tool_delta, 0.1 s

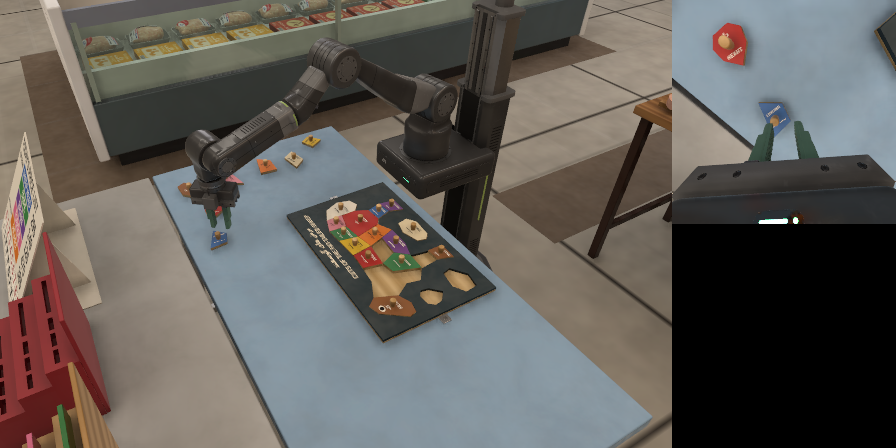R -309 879 1070, 1 100 1, 99 -1 -15, 28. Base. Camera 945, -1 64 77, 100 1 0

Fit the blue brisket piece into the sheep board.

R499485512501500500500 B500500500
